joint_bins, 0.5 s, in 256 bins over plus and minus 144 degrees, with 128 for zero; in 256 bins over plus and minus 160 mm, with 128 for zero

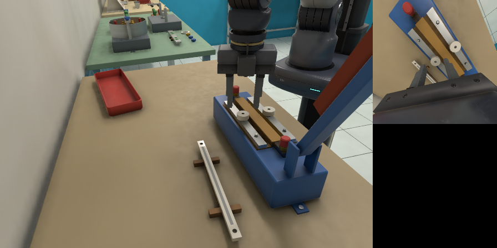R joints -10 42 74 0 65 151, 564 88 128, 0 0 -100, -62 78 0, 45. Torso joints 496. Base. Camera 983 391 399, -54 -65 -54, -74 67 -5

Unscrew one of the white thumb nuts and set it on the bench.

128 130 129 128 125 128 105 128 128 128 128
